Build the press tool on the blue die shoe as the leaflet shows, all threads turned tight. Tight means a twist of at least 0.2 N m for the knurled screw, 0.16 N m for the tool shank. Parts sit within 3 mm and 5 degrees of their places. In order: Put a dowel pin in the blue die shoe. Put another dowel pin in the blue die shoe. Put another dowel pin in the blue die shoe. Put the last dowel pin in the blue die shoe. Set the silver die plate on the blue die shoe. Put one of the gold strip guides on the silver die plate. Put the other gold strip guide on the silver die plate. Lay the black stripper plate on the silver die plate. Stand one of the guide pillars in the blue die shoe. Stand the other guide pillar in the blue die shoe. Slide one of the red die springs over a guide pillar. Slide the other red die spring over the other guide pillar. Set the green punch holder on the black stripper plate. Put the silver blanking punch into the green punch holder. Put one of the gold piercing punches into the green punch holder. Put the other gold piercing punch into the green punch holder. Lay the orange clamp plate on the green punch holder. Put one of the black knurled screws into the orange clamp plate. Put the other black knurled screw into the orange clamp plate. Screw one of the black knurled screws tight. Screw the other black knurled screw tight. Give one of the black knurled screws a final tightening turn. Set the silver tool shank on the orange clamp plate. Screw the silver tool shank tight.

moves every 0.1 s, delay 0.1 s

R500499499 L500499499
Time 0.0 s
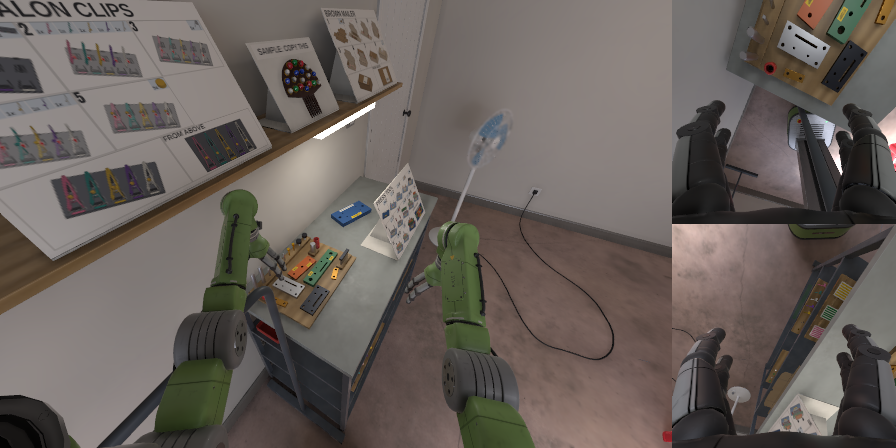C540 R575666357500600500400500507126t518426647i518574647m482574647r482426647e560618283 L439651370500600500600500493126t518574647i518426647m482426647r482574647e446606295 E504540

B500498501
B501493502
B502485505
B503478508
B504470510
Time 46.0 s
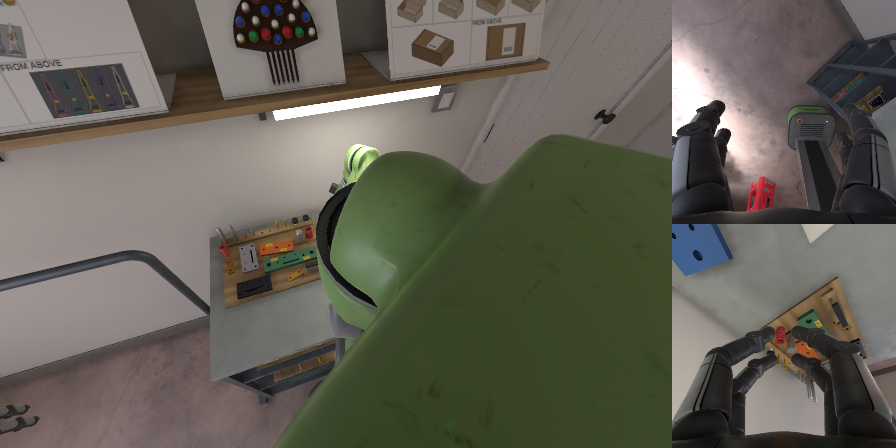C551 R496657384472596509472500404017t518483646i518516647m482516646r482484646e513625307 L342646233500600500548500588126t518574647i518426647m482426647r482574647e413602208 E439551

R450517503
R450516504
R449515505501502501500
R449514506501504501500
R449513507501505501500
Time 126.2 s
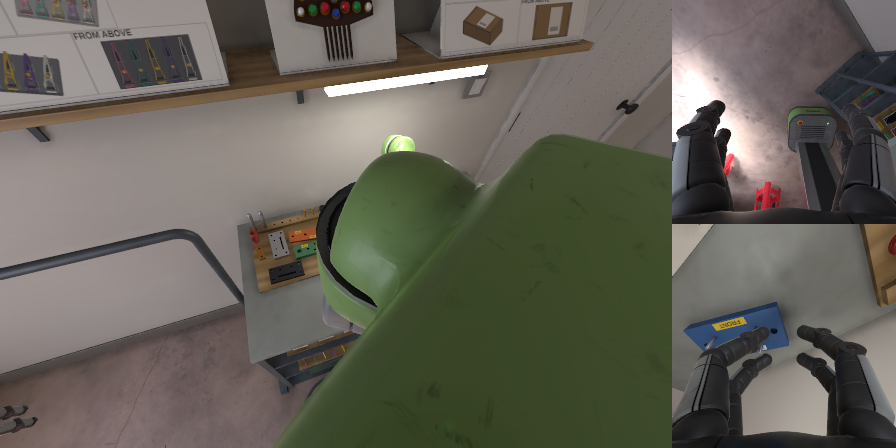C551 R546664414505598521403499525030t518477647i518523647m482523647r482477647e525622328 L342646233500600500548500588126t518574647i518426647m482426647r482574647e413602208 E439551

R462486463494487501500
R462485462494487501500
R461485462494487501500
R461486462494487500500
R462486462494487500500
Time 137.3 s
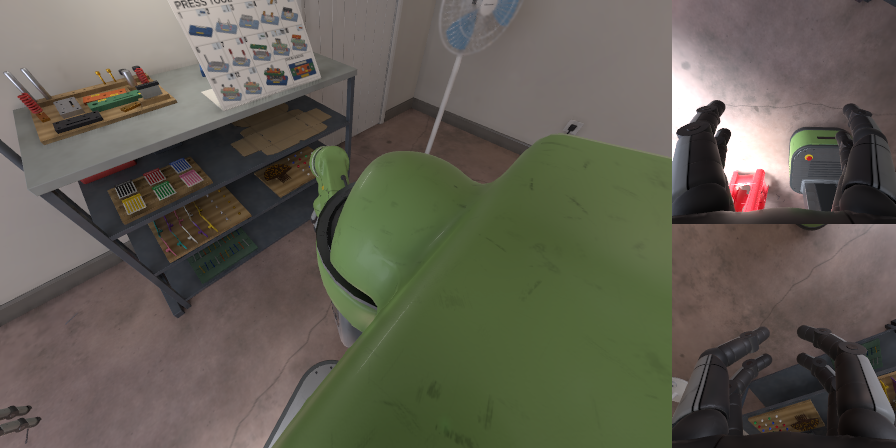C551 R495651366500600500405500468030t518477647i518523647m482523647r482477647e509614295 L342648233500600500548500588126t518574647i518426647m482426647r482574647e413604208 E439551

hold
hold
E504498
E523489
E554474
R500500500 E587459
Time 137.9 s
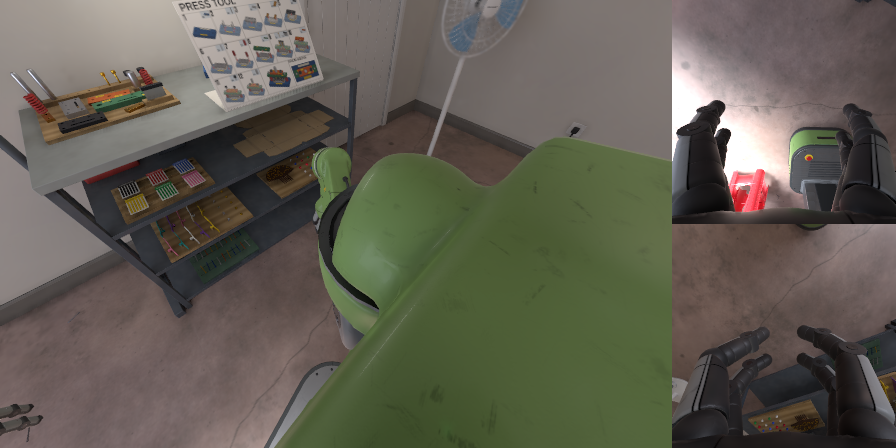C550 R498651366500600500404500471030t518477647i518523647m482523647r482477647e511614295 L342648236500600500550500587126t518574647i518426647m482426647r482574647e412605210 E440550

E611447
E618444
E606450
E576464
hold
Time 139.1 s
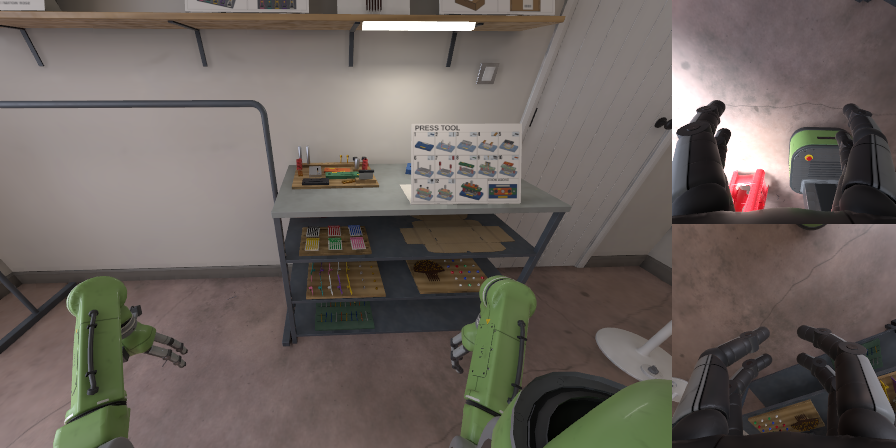C532 R585659332500600500407500537030t518477647i518523647m482523647r482477647e550622269 L382656330500600500593500536126t518574647i518426647m482426647r482574647e420612265 E479532

R500506499e500506500 L500505499e500506500
R500512499e500513501 L500512499e500513500
R500518499e500519501 L500519499e500519500
R500523500e500523500 L500523499e500522500
R500527500e500526500 L500526499e500525500
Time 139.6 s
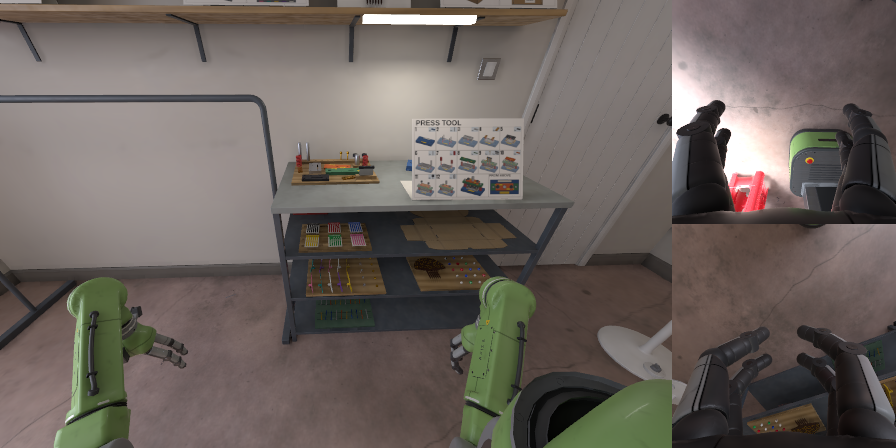C532 R585660332500600500407500537030t518477647i518523647m482523647r482477647e550622269 L382657329500600500593500536126t518574647i518426647m482426647r482574647e421612265 E479532

R500525499e500525500 L500525500e500525500
R500522499e500523500 L500522500e500523501
R500521499e500523501 L500521500e500522500
R500522500e500522501 L501521499e500522500
R500521500e500521501 L501520499e500521500
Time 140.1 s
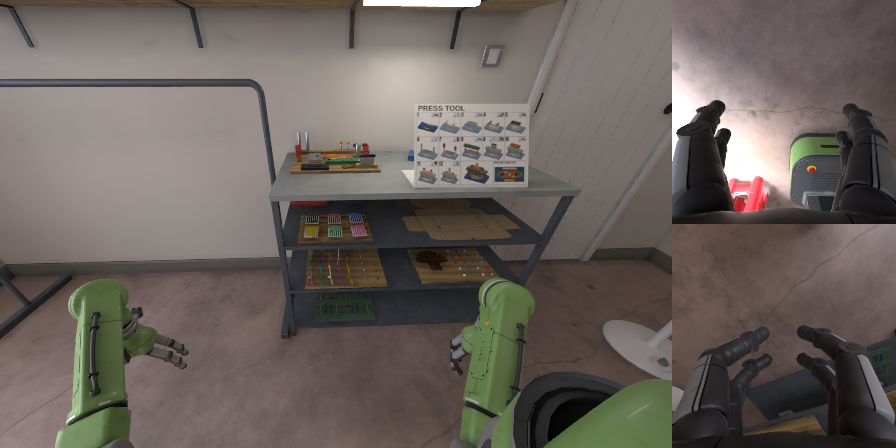C532 R585661332500600500407500537030t518477647i518523647m482523647r482477647e550622269 L382658330500600500593500536126t518574647i518426647m482426647r482574647e421612265 E479532

R500519499e500520501 L500519499e500521501
R500520499e500521500 L500520499e500521501
R500520500e500521501 L500520500e500521501
R500521500e500522501 L500521500e500521501
R500520499e500521501 L500520500e500521500
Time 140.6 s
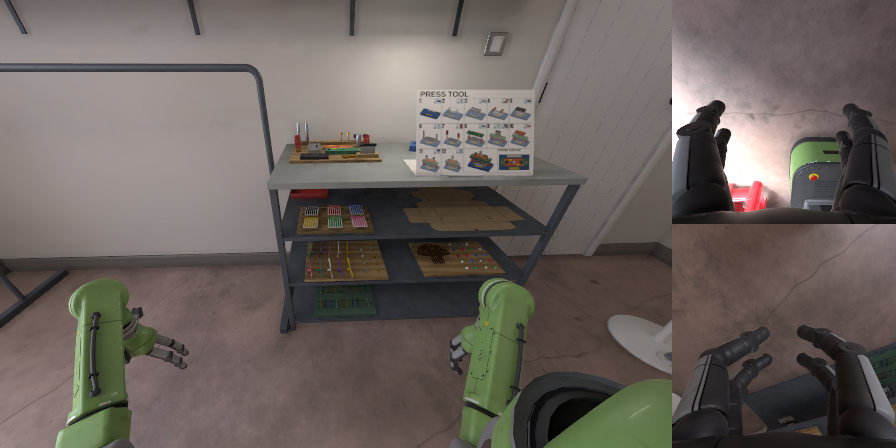C532 R585661333500600500407500537030t518477647i518523647m482523647r482477647e550622269 L382658330500600500593500536126t518574647i518426647m482426647r482574647e421612265 E479532

R500517499e500518500 L500517499e500519500
R500511499e501513501 L500511499e499515501
Re501507502 Le499508501
hold
hold
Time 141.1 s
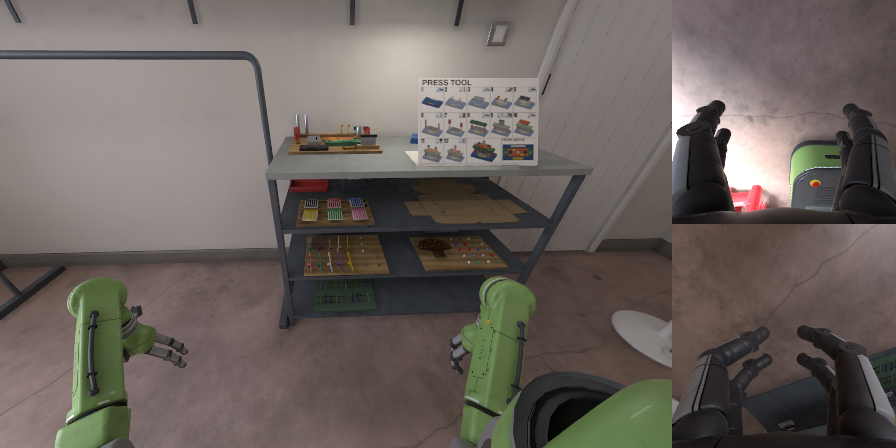C532 R585659332500600500407500537030t518477647i518523647m482523647r482477647e550623269 L382656329500600500593500536126t518574647i518426647m482426647r482574647e420613265 E479532

hold
R500500500
hold
R500503500e500503501 L500503499e499503501
R500508499e500508500 L500508499e499508501
R500514499e500513500 L500514499e500513500
R500519499e500517500 L500519500e500516500
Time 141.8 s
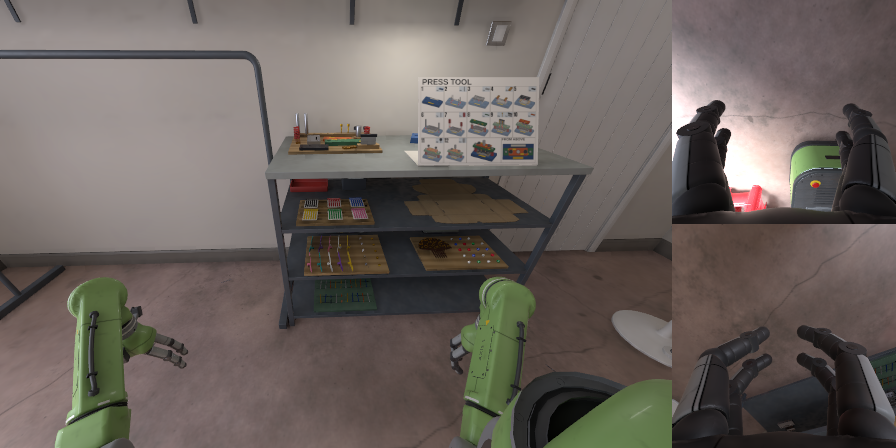C532 R585660333500600500407500537030t518477647i518523647m482523647r482477647e550623269 L382657330500600500593500536126t518574647i518426647m482426647r482574647e420614265 E479532

R500521500e500520500 L500521500e500519500
R500520500e500521500 L500521500e500520500
R500519500e500520501 L500519499e500520500
R500519499e500520500 L500518499e500520500
R500519499e500520500 L500519499e500520500
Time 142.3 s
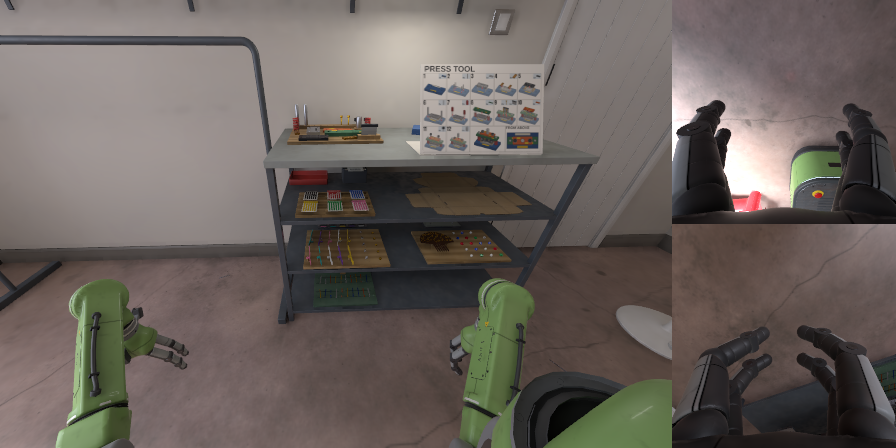C532 R585661332500600500407500537030t518477647i518523647m482523647r482477647e550624269 L382658330500600500593500536126t518574647i518426647m482426647r482574647e421614265 E479532

R500518500e500519501 L500519500e500520500
R500518500e500519501 L500518500e500519501
R500519500e500520500 L500519500e500519500
R500519499e500520500 L500519499e500520500
R500518499e500519500 L500518499e500520500
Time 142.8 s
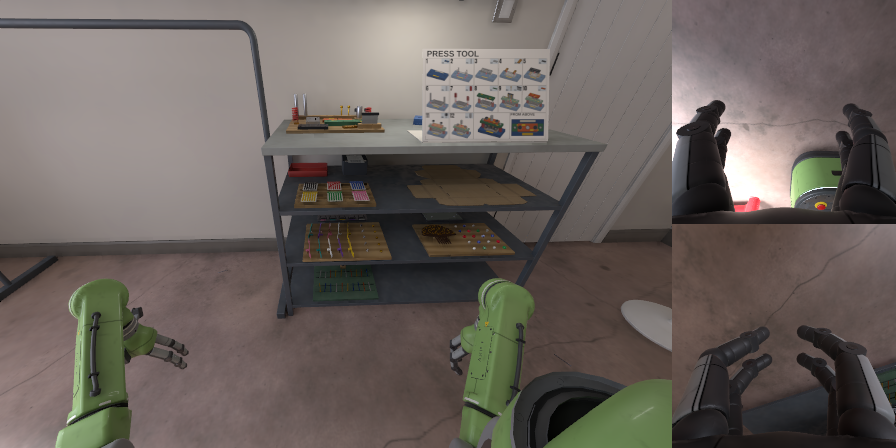C532 R585661333500600500407500537030t518477647i518523647m482523647r482477647e550624269 L382658330500600500593500536126t518574647i518426647m482426647r482574647e421614265 E479532

R500519499e500519500 L500519499e500520500
R500519500e500519501 L500518500e500519500
R500519500e500520501 L500519500e500519500
R500518500e500519501 L500518500e500519500
R500518500e500519500 L501518499e500519500
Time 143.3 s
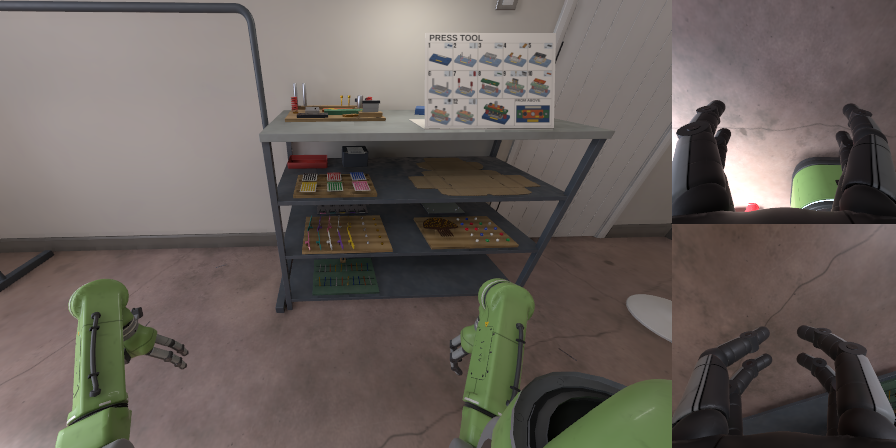C532 R585661332500600500407500537030t518477647i518523647m482523647r482477647e550624269 L382658330500600500593500536126t518574647i518426647m482426647r482574647e420614265 E479532

R500517499e500518500 L500517499e500518500
R500517499e500518500 L500517500e500518500
R500517500e500518500 L500517500e500518501
R500517500e500517501 L500517500e500518500
R500514500e500515501 L500514499e499516501
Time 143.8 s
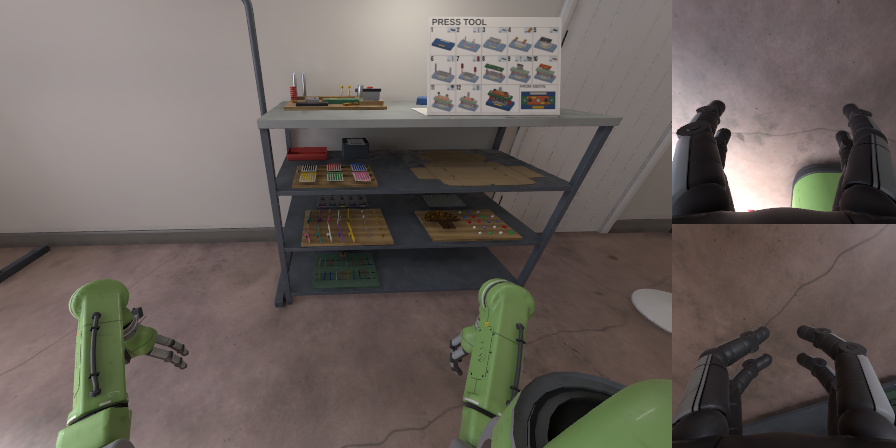C532 R585661332500600500407500537030t518477647i518523647m482523647r482477647e550624269 L382658330500600500593500536126t518574647i518426647m482426647r482574647e421614265 E479532

R500509499e501512501 L500509499e499513501
Re500505501
Re501501501 Le499501501
R500500500
hold
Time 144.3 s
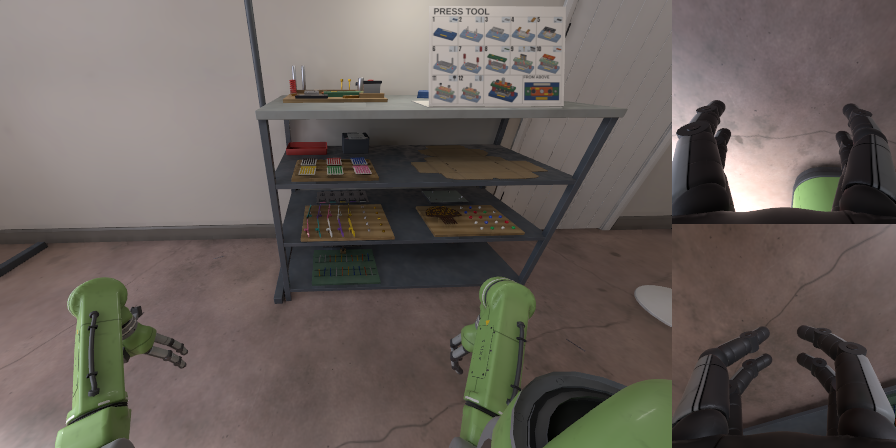C532 R585660332500600500407500537030t518477647i518523647m482523647r482477647e550623269 L382657330500600500593500536126t518574647i518426647m482426647r482574647e420614266 E479532

hold
R493507504502499499500t500497500i500503500m500503500r500497500
R485516508503497499500t500492500i500509500m500508500r500491500e494513495
R477526513505496498500t500486500i500514500m500514500r500486500e490516492 Le500499500
R470532518507495498500t500483500i500518500m500517500r500483500
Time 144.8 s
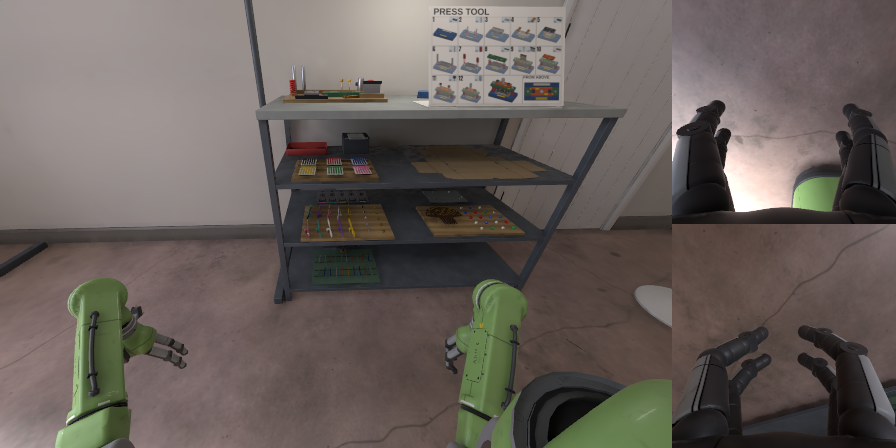C532 R582663334501600502406500535035t518474647i518525647m482526647r482474647e549627269 L382657329500600500593500536126t518574647i518426647m482426647r482574647e420614265 E479532

R466536520508494498500t500482500i500519499m500519500r500482500
R465537521509493498500t500482500i500519499m500519500r500481500
R465538521509493498500t500484500i500518500m500518500r500482500
R465538521509494498500i500512500
R464538521509494499500
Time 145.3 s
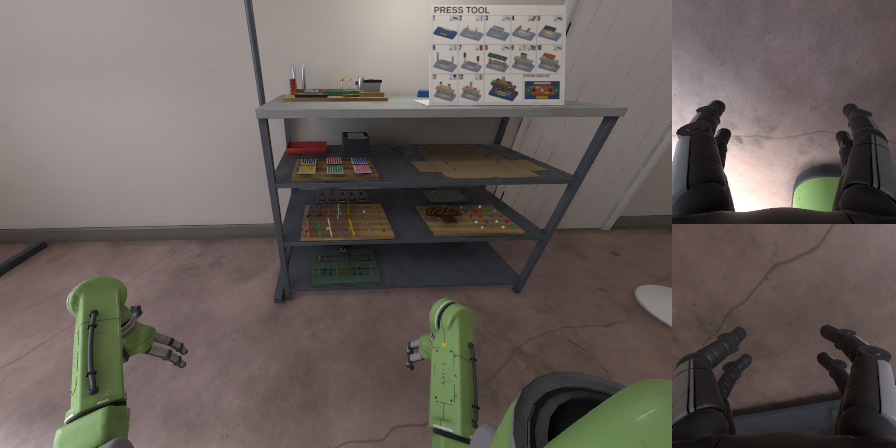C532 R565682345504599515403501525088t518448647i518552647m482552647r482448647e544638264 L382656329500600500593500536126t518574647i518426647m482426647r482574647e421612265 E479532

R464538521510493499500m500502499
R465537521510493499500
R465538520509493499500
R465538521509493500500
R466537521510493500500
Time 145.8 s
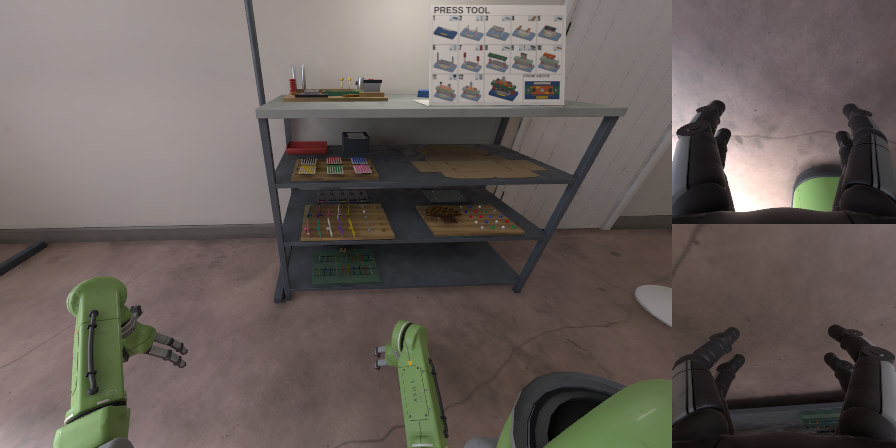C532 R546702357505595530401501513099t518443647i518558647m482558646r482442647e541646262 L382656329500600500593500536126t518574647i518426647m482426647r482574647e421612265 E479532

R469533518509494500500
R474528515508495500500e497500506
R482519511e498496506
R491510506503498500500e499497504
R496505502e500499501
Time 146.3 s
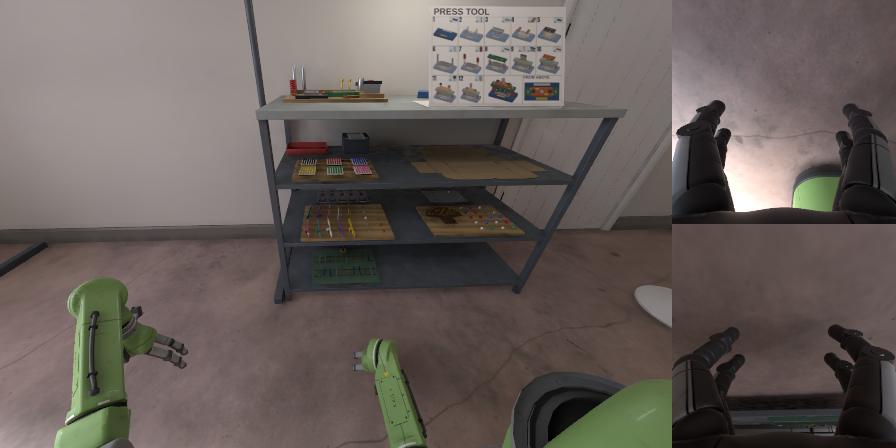C532 R531719367502591542400500504099t518443647i518558647m482558646r482442647e540648265 L382657329500600500593500536126t518574647i518426647m482426647r482574647e421613265 E479532

R498502501501499501500e500500500
Re500500500
hold
hold
hold
hold
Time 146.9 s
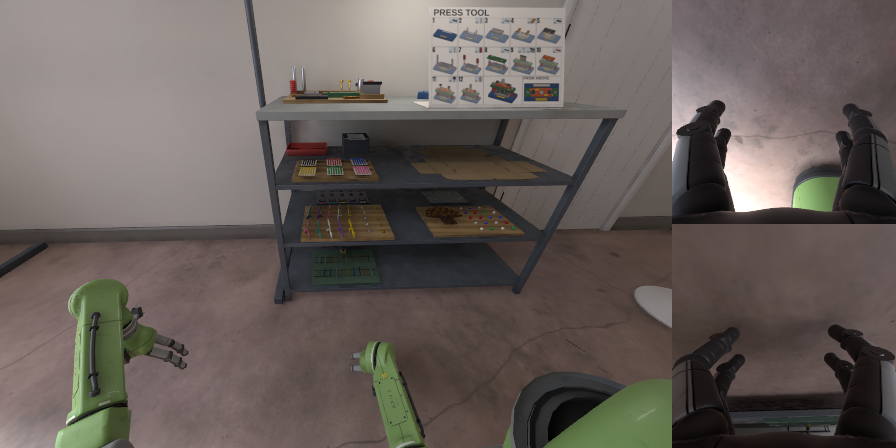C532 R530721367501590543400500502099t518443647i518558647m482558646r482442647e540648266 L382658329500600500593500536126t518574647i518426647m482426647r482574647e421613265 E479532

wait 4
R502500500
hold
hold
hold
R506496507t500495500i500505500m500505501r500495500
R513491516t500490500i500511500m500511501r500489500
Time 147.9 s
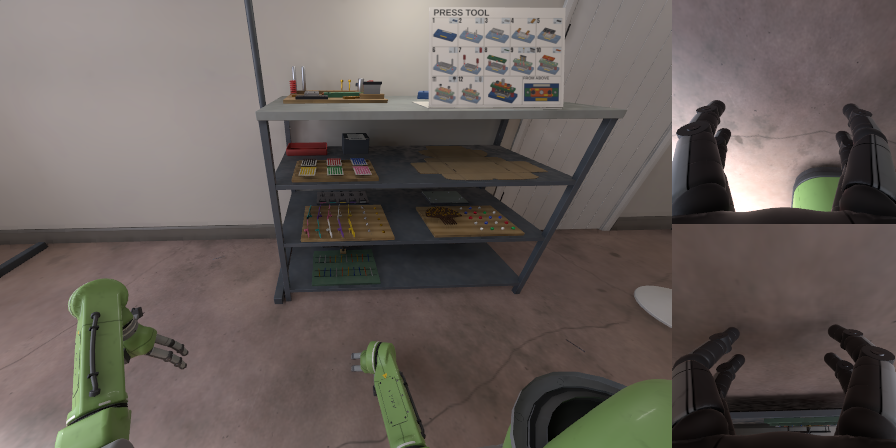C532 R531721367501590543400500502099t518443647i518558647m482558646r482442647e540648266 L382658329500600500593500536126t518574647i518426647m482426647r482574647e421613265 E479532

R521486525t500488500i500512500m500512500r500488500
R527482531
R530480535499500499500
R531479537
R532479537
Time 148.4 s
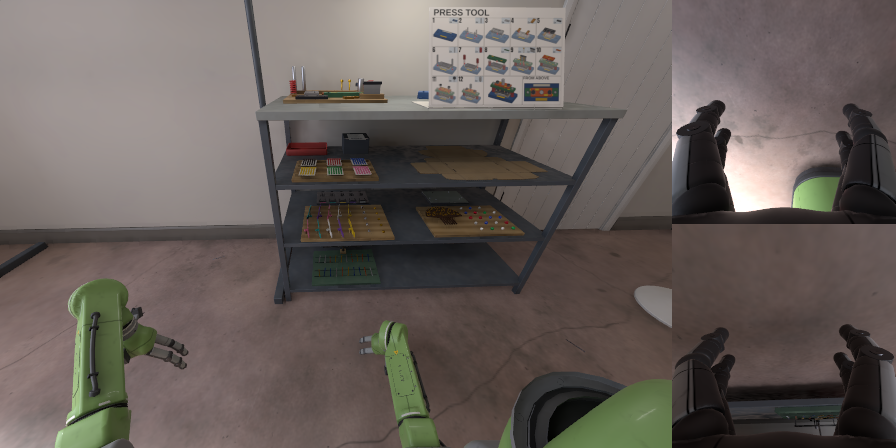C532 R542714381501590543400500502125t518430647i518570647m482570647r482429647e541645278 L382658329500600500593500536126t518574647i518426647m482426647r482574647e421613265 E479532

R532479537499500500500
R532478537
R531478536
R527481531
R521485525
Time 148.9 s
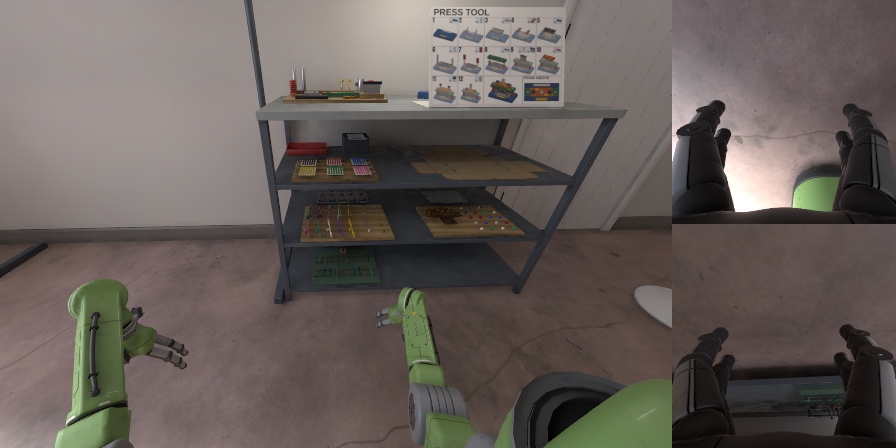C532 R559703401501591541400500502125t518430647i518571647m482570647r482429647e548635299 L382658329500600500593500536126t518574647i518426647m482426647r482574647e421613265 E479532

R514490515
R508494508
R504497503
R501497502
hold
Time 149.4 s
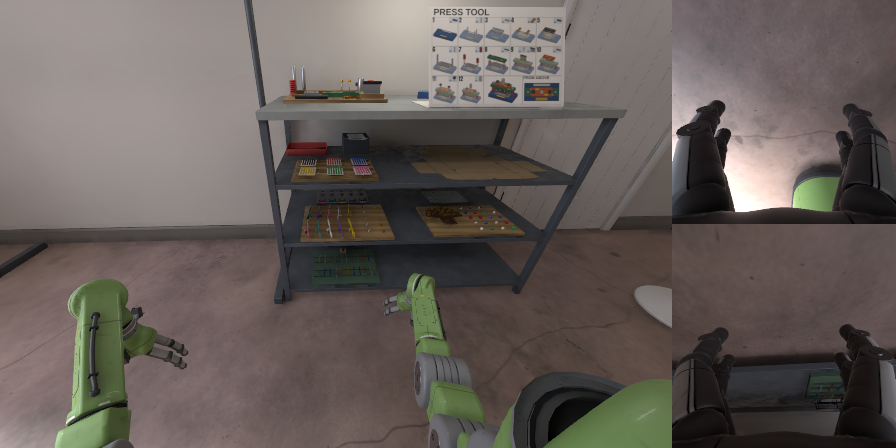C532 R566699409501591541400500502125t518430647i518571647m482570647r482429647e552629308 L382658329500600500593500536126t518574647i518426647m482426647r482574647e421613265 E479532

R500499500
hold
R500499500499500500500
hold
hold
hold
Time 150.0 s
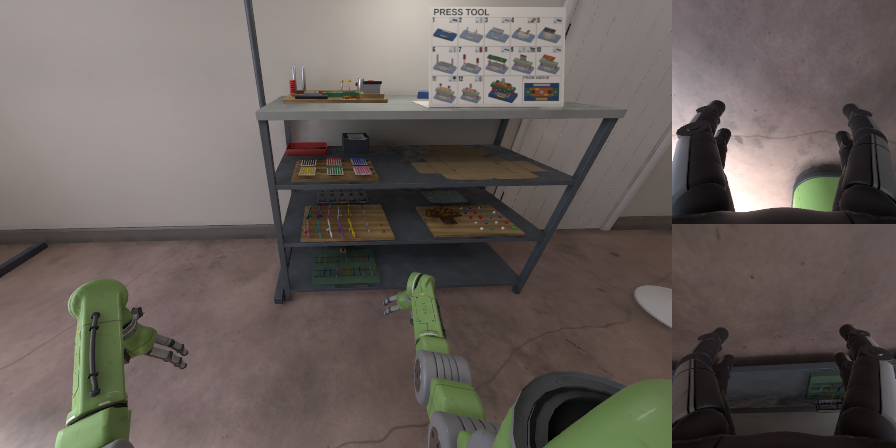C532 R566699409501591541400500502125t518430647i518571647m482570647r482429647e552628309 L382658329500600500593500536126t518574647i518426647m482426647r482574647e421613265 E479532

E508497
E532488
E565476
E597464
E616457
E618456
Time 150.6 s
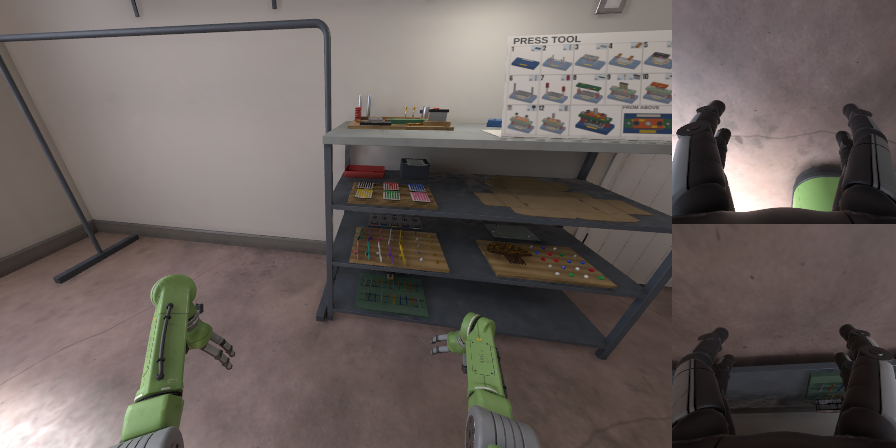C526 R615702383512591539405500530125t518430647i518571647m482570647r482429647e573631290 L416660357500600500600500509126t518574647i518426647m482426647r482574647e435616285 E495526

E600463
E566476
hold
hold
hold
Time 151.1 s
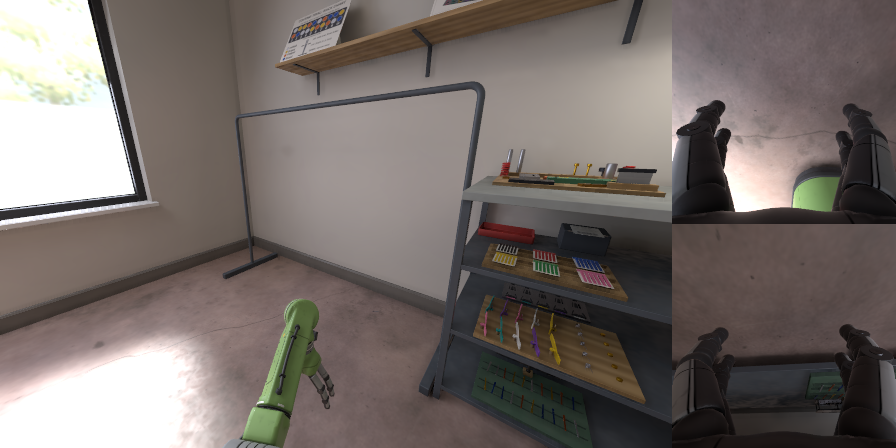C517 R670706321527591530425500566125t518430647i518571647m482570647r482429647e594635254 L478665379500600500595500467126t518574647i518426647m482426647r482574647e466620305 E519517

hold
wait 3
B501502500
B502507500
B504514500
B507520500
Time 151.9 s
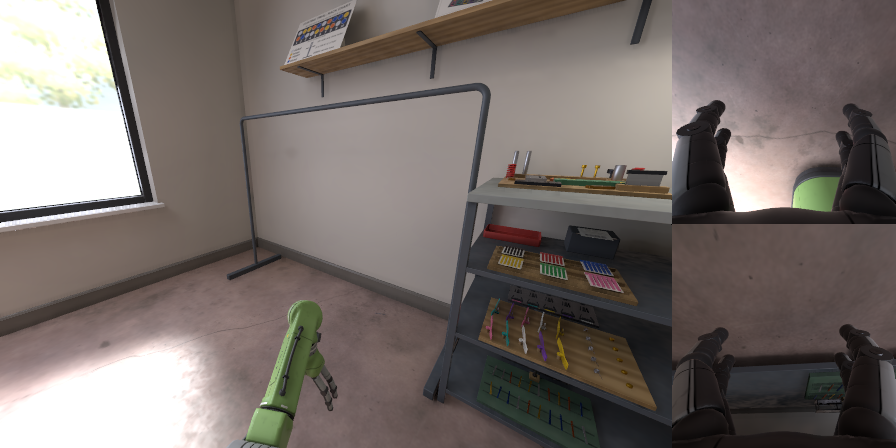C517 R670706320527591530426500567125t518430647i518571647m482570647r482429647e594635253 L479665379500600500594500467126t518574647i518426647m482426647r482574647e466620306 E520517

B509526500
L500500500 B510531500
B512537500
B514542500
B516547500
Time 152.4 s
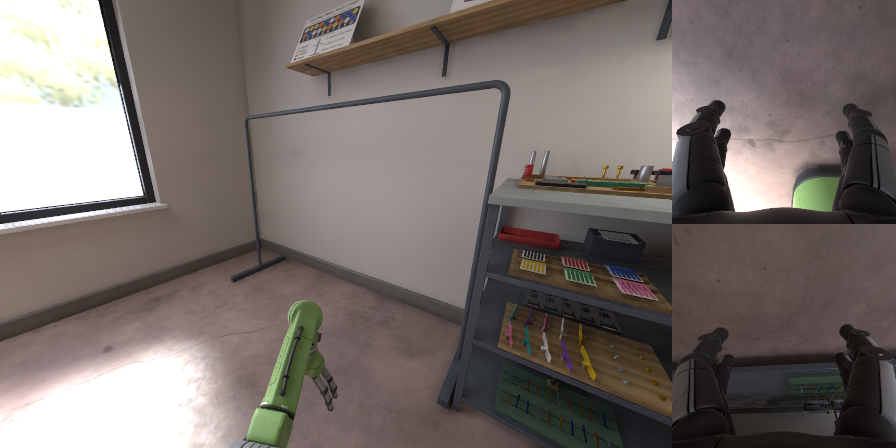C517 R670706320527591530426500567125t518430647i518571647m482570647r482429647e594635254 L479665379500600500594500467126t518574647i518426647m482426647r482574647e466620306 E520517

B517552500
B518556500
B519559500
B521562500
B522565500
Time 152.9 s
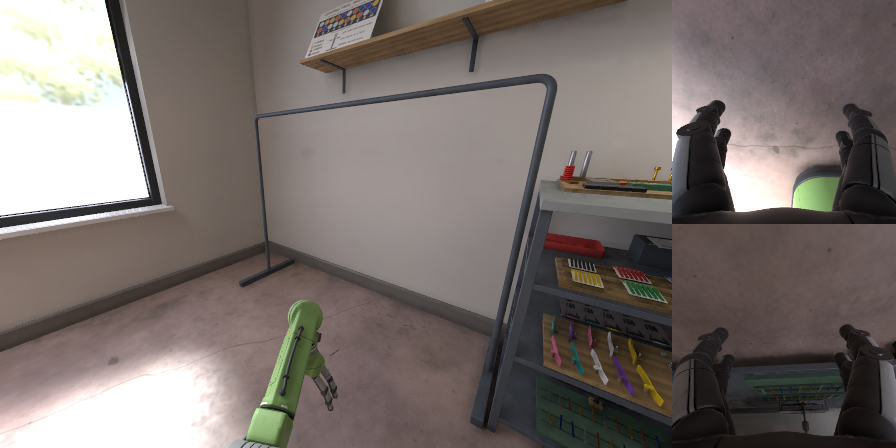C517 R670706320527591530426500567125t518430647i518571647m482570647r482429647e594635253 L479665379500600500594500467126t518574647i518426647m482426647r482574647e466620306 E520517

B522567500
B522569500
B523570500
B523570499
B523570499
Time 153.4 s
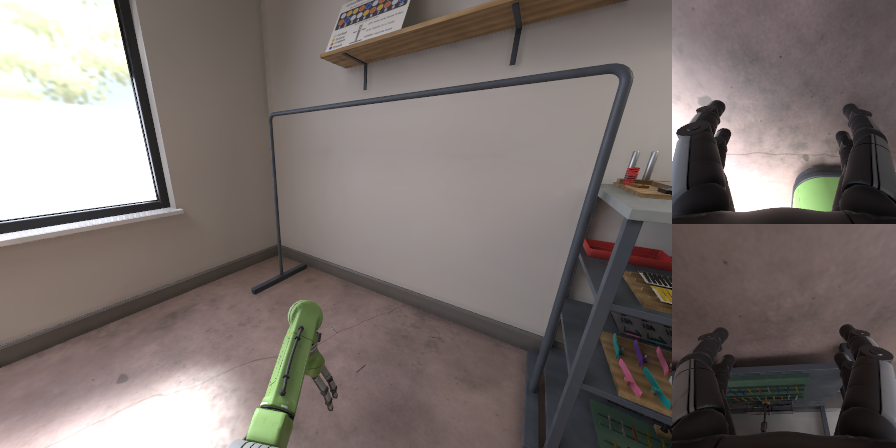C517 R670706320527591530426500567125t518430647i518571647m482570647r482429647e594635253 L479665379500600500594500467126t518574647i518426647m482426647r482574647e466620306 E520517

B523570500
B523569500
B523568500
B522565500
B520562500
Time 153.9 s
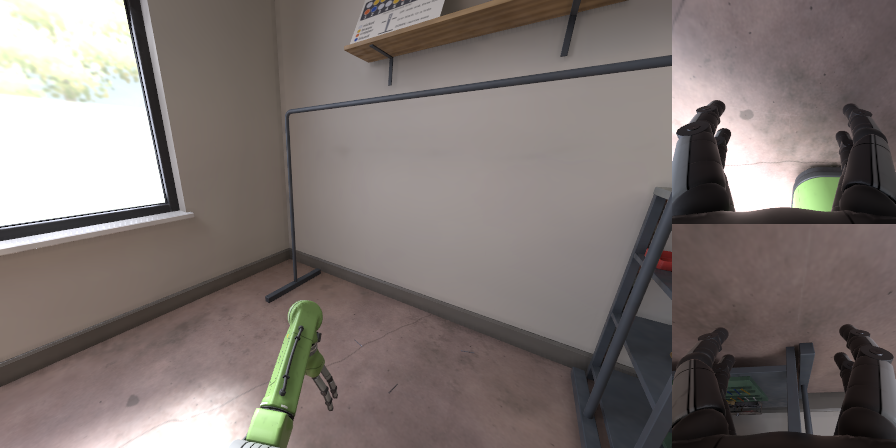C517 R670706320527591530426500567125t518430647i518571647m482570647r482429647e594635253 L479665379500600500594500467126t518574647i518426647m482426647r482574647e466620305 E520517

B519559500
B518556500
B517552500
B516547500
B514542500
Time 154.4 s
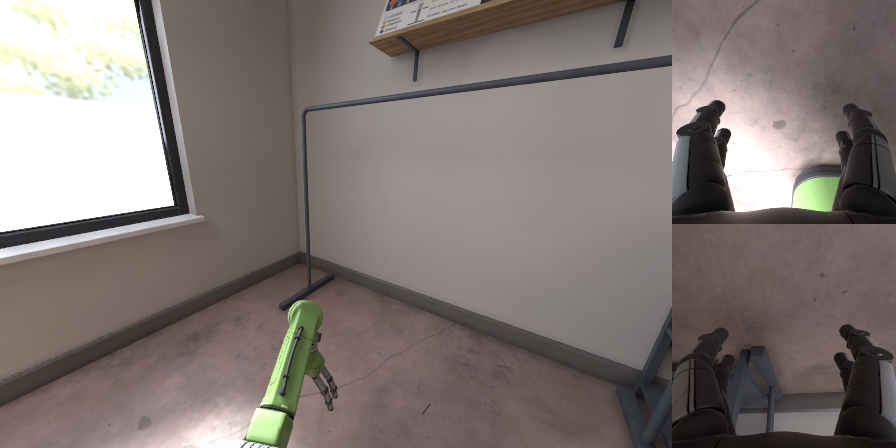C517 R671706320527591530426500567125t518430647i518571647m482570647r482429647e594635253 L479665379500600500594500467126t518574647i518426647m482426647r482574647e467620305 E520517

B512537500
B510532500
B509526500
B507520500
B504513500
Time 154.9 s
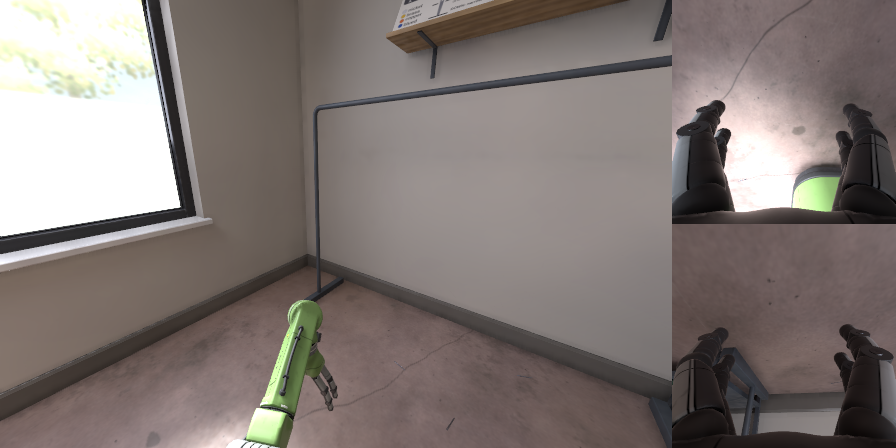C517 R671706320527591530426500567125t518430647i518571647m482570647r482429647e595635253 L480665379500600500594500467126t518574647i518426647m482426647r482574647e467620305 E520517

B502507500
B502503500
B505504499
B512508499
B519514499
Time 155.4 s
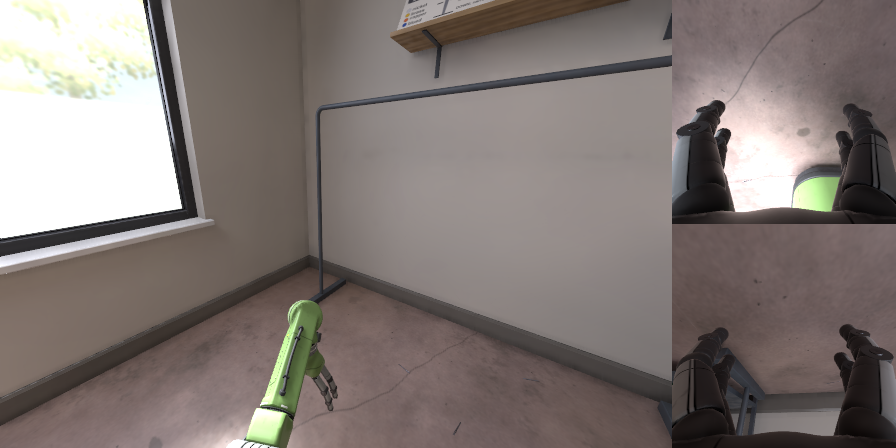C517 R670706320527591530426500567125t518430647i518571647m482570647r482429647e594635254 L479664379500600500594500467126t518574647i518426647m482426647r482574647e466620306 E520517

B525519499
B531523498
B536526498
B541530498
B546534498
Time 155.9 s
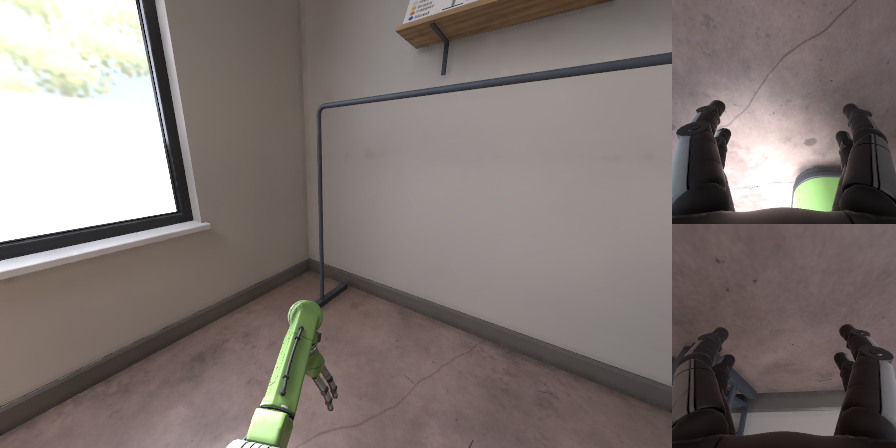C517 R670706320527591530426500567125t518430647i518571647m482570647r482429647e594635254 L479665379500600500594500467126t518574647i518426647m482426647r482574647e466620306 E520517

B550537497
B553539497
B555540497
B557541497
B558542497
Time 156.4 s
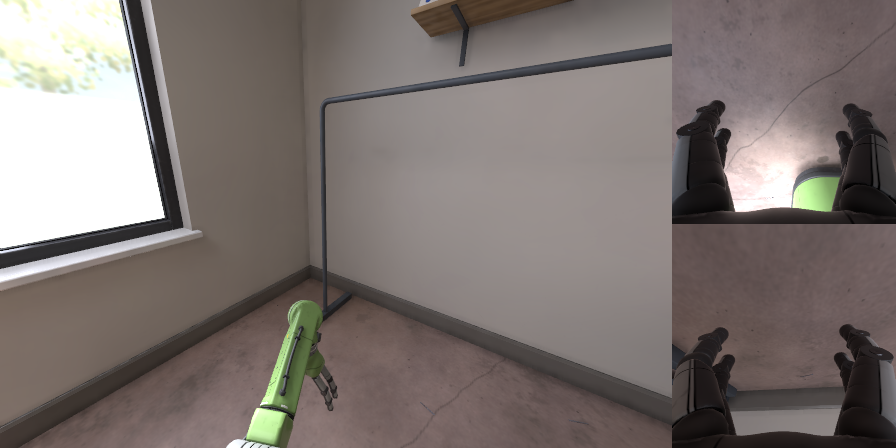C517 R670706320527591530426500567125t518430647i518571647m482570647r482429647e594635253 L479665379500600500594500467126t518574647i518426647m482426647r482574647e466620306 E520517

B559543497
B558542497
B556541496
B553539497
B551537497
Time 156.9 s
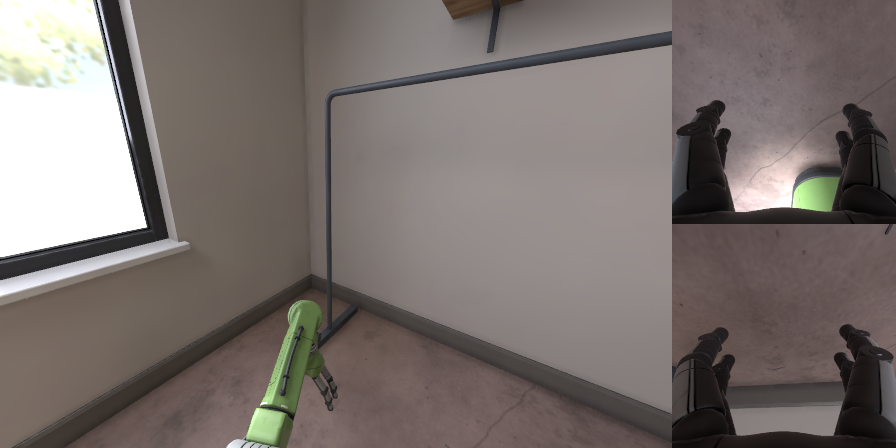C517 R670706320527591530426500567125t518430647i518571647m482570647r482429647e594635253 L479665379500600500594500467126t518574647i518426647m482426647r482574647e466620305 E520517

B547534498
B543531498
B538528498
B533524498
B527520498
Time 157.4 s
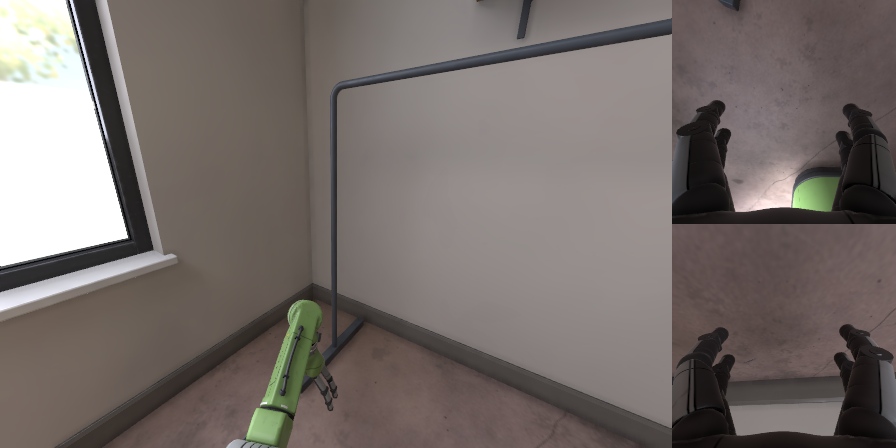C517 R670706320527591530426500567125t518430647i518571647m482570647r482429647e594635253 L479665379500600500594500467126t518574647i518426647m482426647r482574647e466620305 E520517

B521515499
B514510499
B507505500
hold
hold
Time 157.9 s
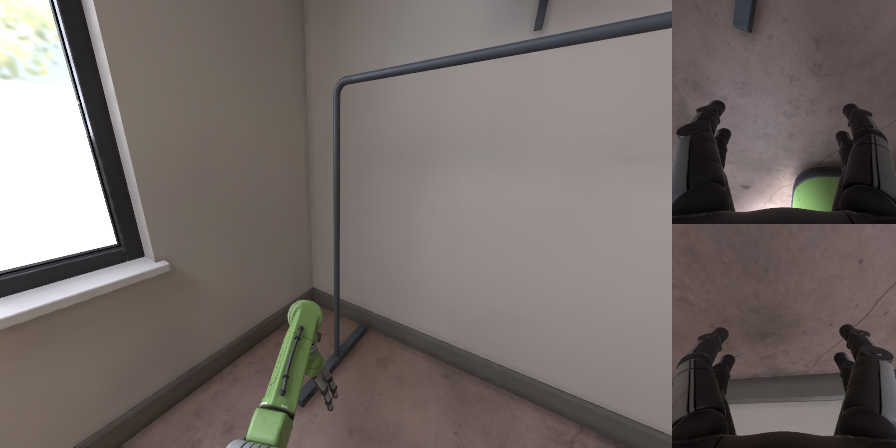C517 R670706319527591530426500567125t518430647i518571647m482570647r482429647e594635253 L479665379500600500594500467126t518574647i518426647m482426647r482574647e466620305 E520517

hold
hold
L498500499
L495499498500499500500
L490499497500498500500
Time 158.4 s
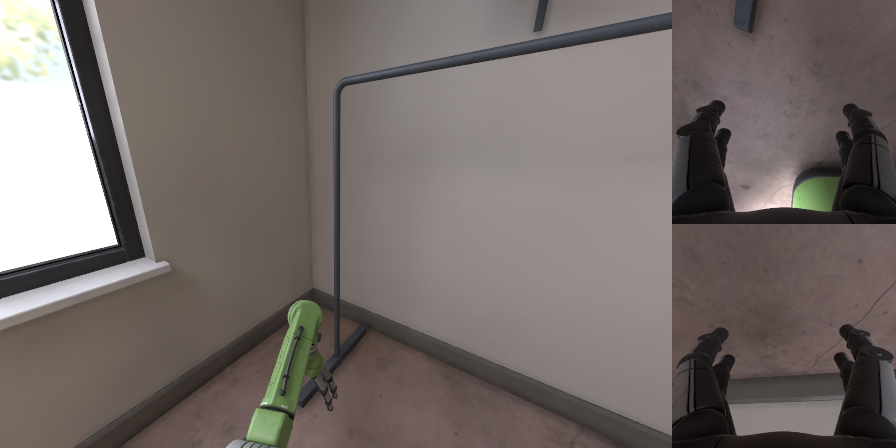C517 R670706320527591530426500567125t518430647i518571647m482570647r482429647e594635253 L479665379500600500594500467126t518574647i518426647m482426647r482574647e466620305 E520517

L485499496500497500500
L480500494500496500500
L476500492500495500500
L471500489500493500500
L468499488500492500500
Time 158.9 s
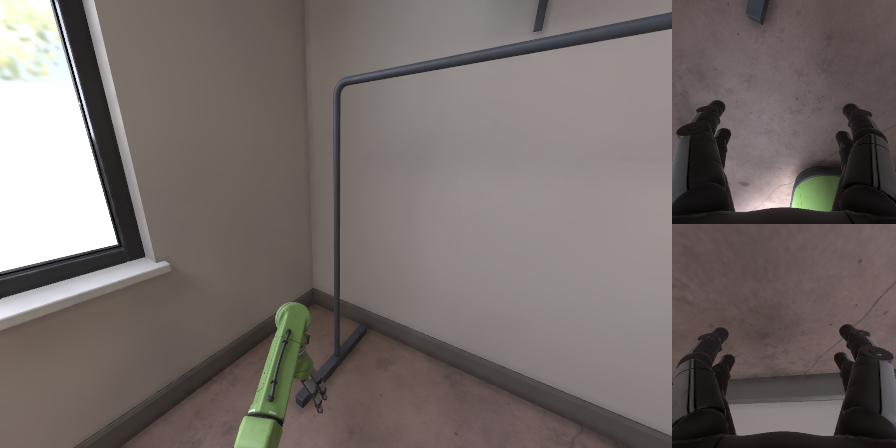C517 R670706320527591530426500567125t518430647i518571647m482570647r482429647e594635253 L470665376500600500596500473126t518574647i518426647m482426647r482574647e462621302 E520517

L464499486500492500500
Re500501501 L461500484499492500500e485496485
Re500502500 L459500481499490500500e485494483
L457500479500489500500
L456500477500489501500
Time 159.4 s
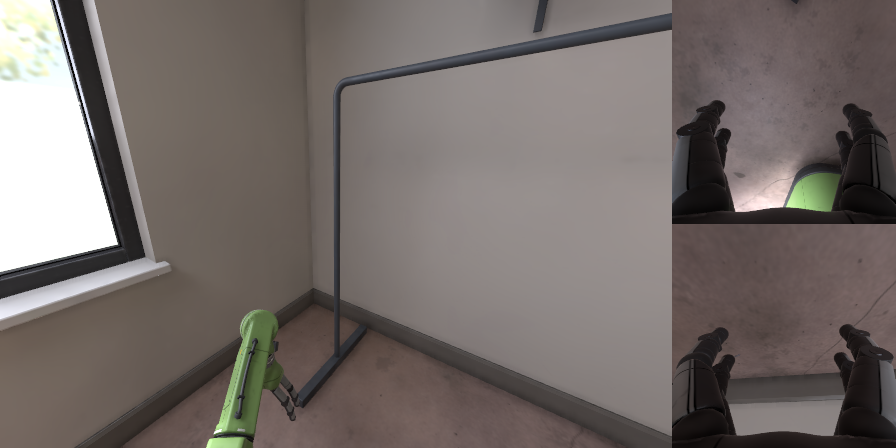C517 R671706320527591530426500567125t518430647i518571647m482570647r482429647e594636253 L453665370501600500599500486126t518574647i518426647m482426647r482574647e454621294 E520517

Re500501500 L455500475499488501500e487497481
L455499473499487500500
L455500471499487500500
L456500469500487500500e489504481
Re501497501 L456500468500486501500e490506482
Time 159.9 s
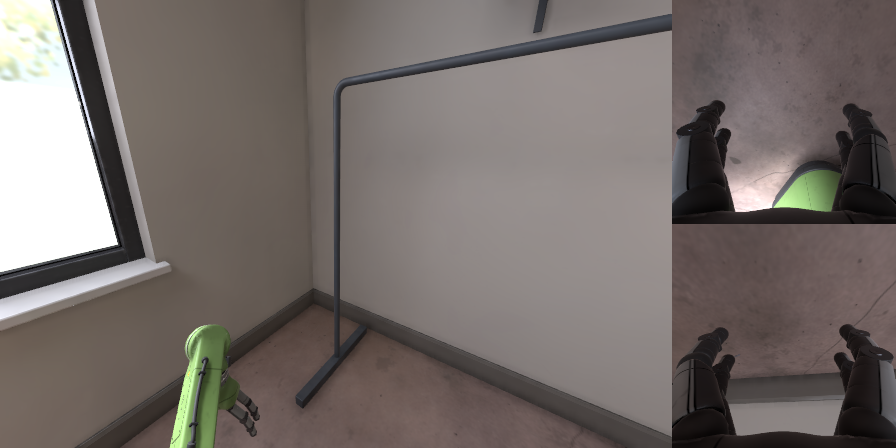C517 R671706320527591530426500567125t518430647i518571647m482570647r482429647e594636253 L427665355501600500599499511126t518574647i518426647m482426647r482574647e447621283 E520517

L457500466499486501500e492505484
L459499465499485500500e492503484
L461500463499485500500e493506485
L462500463499485501500e494505486
L464500462499486501500e495503486
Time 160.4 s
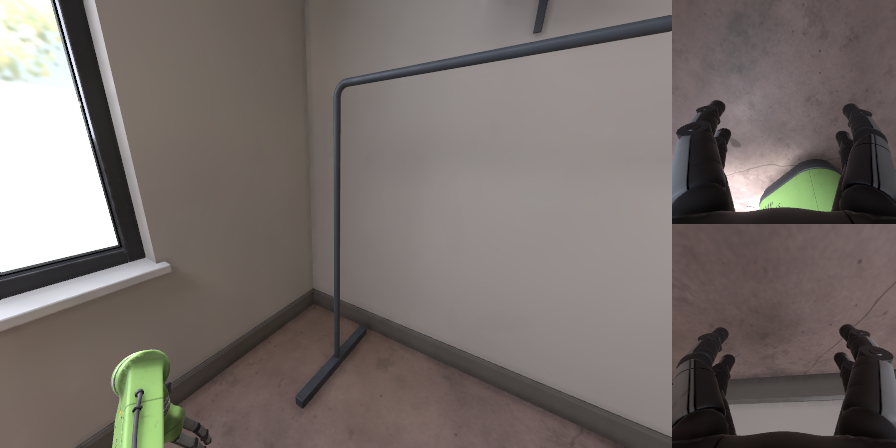C517 R671706320527591530426500567125t518430647i518571647m482570647r482429647e594636253 L405665336501600501593499537126t518574647i518426647m482426647r482574647e443624273 E520517

L466499462499486501500e495501487
L468500462499486500500
L470500462500486500500
L473500462500486501500
L475500462499486501500
